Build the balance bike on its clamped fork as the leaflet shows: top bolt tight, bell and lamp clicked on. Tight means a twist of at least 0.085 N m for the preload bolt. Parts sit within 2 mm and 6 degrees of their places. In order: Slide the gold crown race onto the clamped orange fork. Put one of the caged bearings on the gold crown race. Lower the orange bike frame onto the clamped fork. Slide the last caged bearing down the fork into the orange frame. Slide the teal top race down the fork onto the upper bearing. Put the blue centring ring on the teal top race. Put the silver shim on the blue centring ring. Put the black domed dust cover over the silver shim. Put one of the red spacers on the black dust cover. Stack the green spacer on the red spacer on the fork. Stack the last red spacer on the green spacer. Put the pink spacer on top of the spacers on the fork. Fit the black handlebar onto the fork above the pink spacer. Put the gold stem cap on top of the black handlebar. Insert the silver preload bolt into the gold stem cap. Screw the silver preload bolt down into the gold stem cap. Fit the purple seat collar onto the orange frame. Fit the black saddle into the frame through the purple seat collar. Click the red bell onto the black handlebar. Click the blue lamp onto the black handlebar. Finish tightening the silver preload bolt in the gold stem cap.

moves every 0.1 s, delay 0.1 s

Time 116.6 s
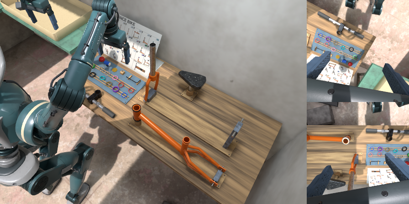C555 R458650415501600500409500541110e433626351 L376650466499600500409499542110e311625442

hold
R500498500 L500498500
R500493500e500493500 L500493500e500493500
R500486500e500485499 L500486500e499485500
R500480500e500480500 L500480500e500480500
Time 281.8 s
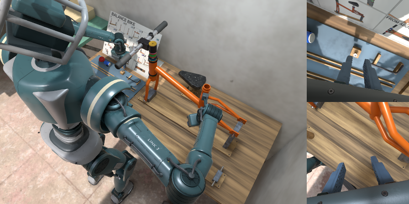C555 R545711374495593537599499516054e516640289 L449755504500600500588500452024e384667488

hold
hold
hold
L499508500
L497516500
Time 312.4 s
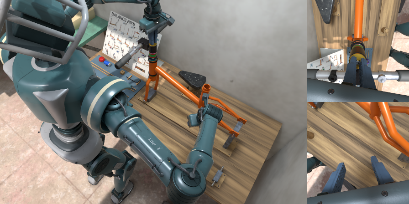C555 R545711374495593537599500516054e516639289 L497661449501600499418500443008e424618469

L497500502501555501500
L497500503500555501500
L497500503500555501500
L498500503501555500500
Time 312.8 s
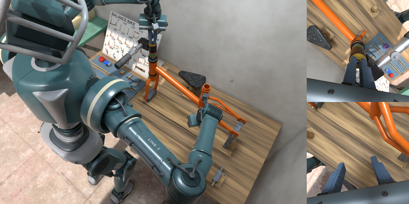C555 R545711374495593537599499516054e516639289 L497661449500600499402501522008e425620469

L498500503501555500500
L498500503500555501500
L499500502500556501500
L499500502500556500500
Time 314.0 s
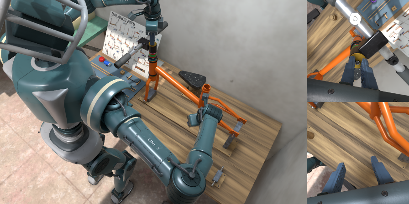C555 R545711374495593537599499516054e516639289 L496661450500600500508500600017e425623470

hold
L500500500501487500500
L500500500501465500500
L500500500500451500500
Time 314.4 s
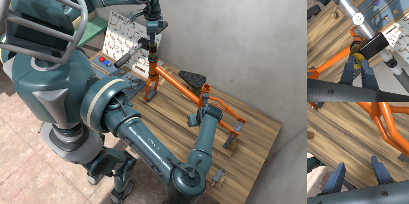C555 R545711374495593537599499516054e516639289 L496661450500600500500500600015e425623470

L501500500500446500500
L501500500500445500500
L500500499500446500500e498493499
L499500500500445500500
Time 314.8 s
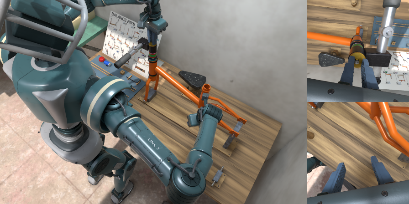C555 R545711374495593537599499516054e516639289 L496661450500600500423500564015e425622470

L500499500500445500500
L500500500500445499500
L500500500500446499500
L500500500500446500500
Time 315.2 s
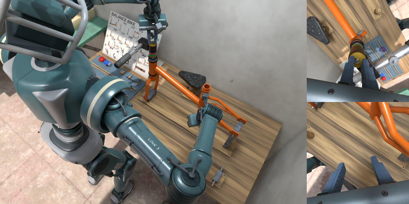C555 R545711374495593537599499516054e516639289 L496661450500600500401500486015e424619469

L500500500500445500500
L500500500500445500500
L500500500500445500500
L500500500500445500500
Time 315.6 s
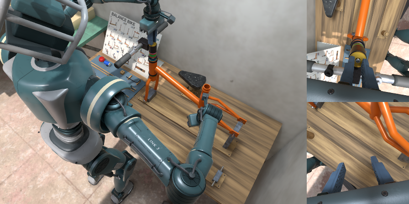C555 R545711374495593537599499516054e516639289 L496661450500600500444500417015e424617469

L500499500500445500500
L500499500500445500500e499490497
L500500500500445500500
L500500500501446500500
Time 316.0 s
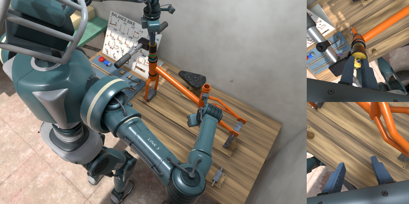C555 R545711374495593537599499516054e516639289 L496661450500600500525500403015e423614468

L500500500500446500500
L500500499500445500500
L500500500500445500500
L500500500500445500500
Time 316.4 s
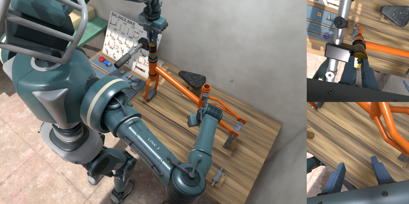C555 R545711374495593537599499516054e516639289 L496661450500600500588500452015e423611467

L500500500500445500500
L500500500500446500500
L500500500500446500500
L500499500500445500500
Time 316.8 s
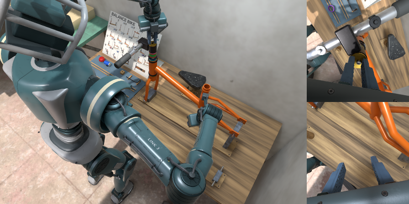C555 R545711374495593537599499516054e516639289 L496661450500600500597500523015e422608466

L500499500500446500500e500488492
L500500500500457500500
L500500500500479500500
hold
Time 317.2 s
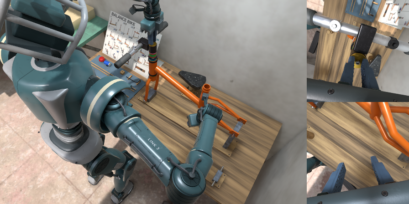C555 R545711374495593537599499516054e516639289 L496661450500600500552500586015e422603463

hold
L500500500500500500485
hold
hold
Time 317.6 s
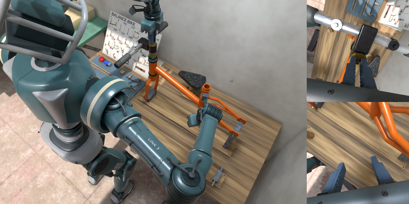C555 R545711374495593537599499516054e516639289 L496661450500600500551500586008e422603463

hold
L500500499500513500500
L500500500500535500500
L500500499500550500500
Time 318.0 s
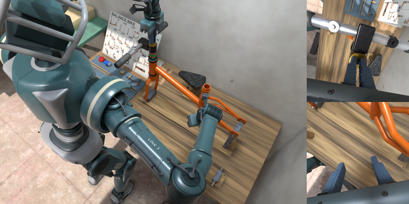C555 R545711374495593537599499516054e516639289 L496661450500600500563499578007e422603463

L500500499500554500500
L499500499500555501500
L499500499500555501500
L498500499499555501500
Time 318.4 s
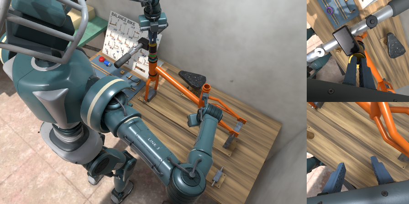C555 R545711374495593537599499516054e516639289 L497661450500600501600500507007e422607465

L498500499499554501500
L497500499499554501500
L497500499500555501500
L497500499500555501500
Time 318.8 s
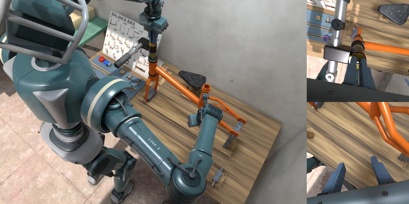C555 R545711374495593537599500516054e516639289 L497661450501600500573500431007e423611467

L496500499500555501500
L496500500500555501500
L496500500500555502500
L496500501500555502500
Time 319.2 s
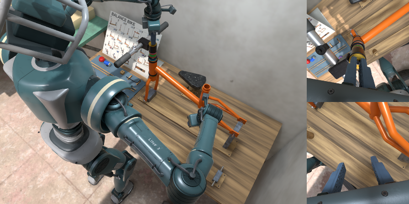C555 R545711374495593537599500516054e516639289 L497661450501600500509500400007e423615468

L496500501500555501500
L496500502500555501500
L496500502500555501500
L496500503501555501500
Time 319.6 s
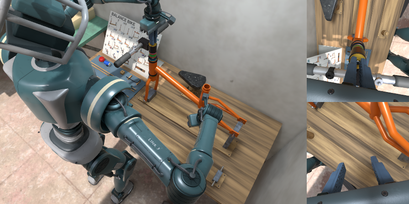C555 R545711374495593537599500516054e516639289 L497661449501600500424501434007e424618469

L496500503501555501500
L497500503501554501500
L497500503501555501500
L498500503501555501500
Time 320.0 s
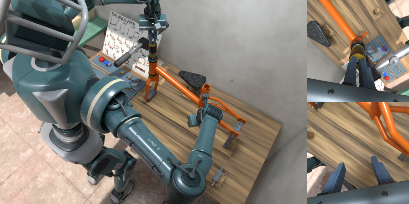C555 R545711374495593537599499516054e516639289 L497661449501600499401501512007e424620470

L498500503501555501500
L498500503501554500500
L499500503501555500500
L499500503500555501500
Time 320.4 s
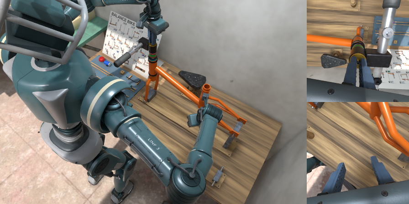C555 R545711374495593537599499516054e516639289 L496661449501600500442501581007e425622470

L499500502500555501500
L500500502500543500500
L500500502501520500500
L500500501501505500500
